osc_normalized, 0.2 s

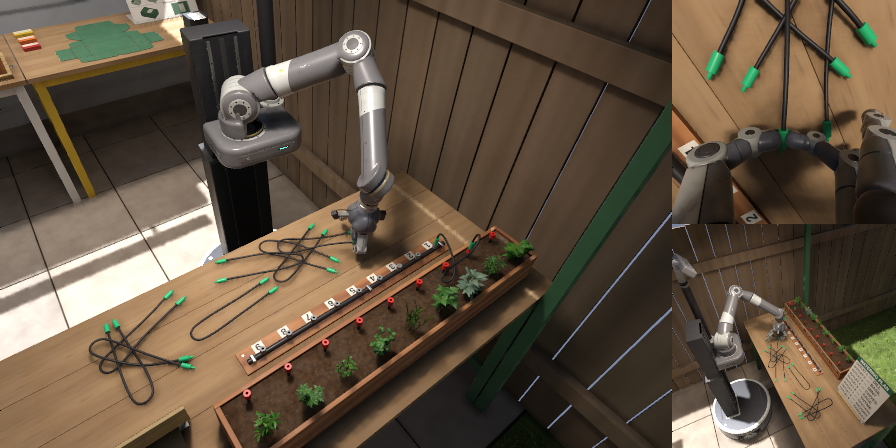R 504 172 853, -13 -8 -99, -90 42 9, 4, tips 0 -15 158, 30 107 171, 0 12 160, -30 107 171. Base. Camera 1258 -405 1873, -59 39 -70, 52 85 4

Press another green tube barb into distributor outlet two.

[-0.002, -0.002, 0.011, 0.000, 0.000, 0.000, 1.00, 0.000, 0.000, 0.000, 0.000, -0.014, 0.005, 0.000, 0.000, 0.000, 0.000, 0.021, -0.008, 0.000, 0.000, 0.000]
